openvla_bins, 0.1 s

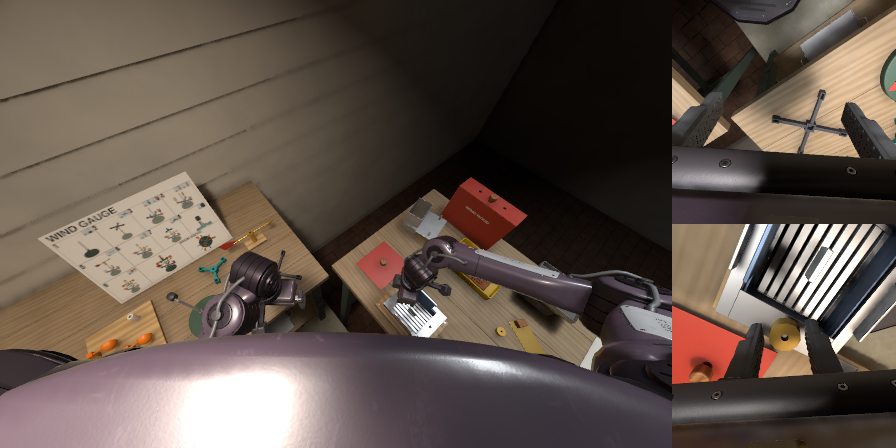R 215 230 766, 0 54 84, -28 81 -52, 37. L -146 202 594, 0 54 84, -100 -1 1, 110. Base. Camera 843, 0 -54 -84

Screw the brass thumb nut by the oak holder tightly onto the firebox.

128 128 128 128 104 89 87 128 128 128 128 128 128 255 128 128 128
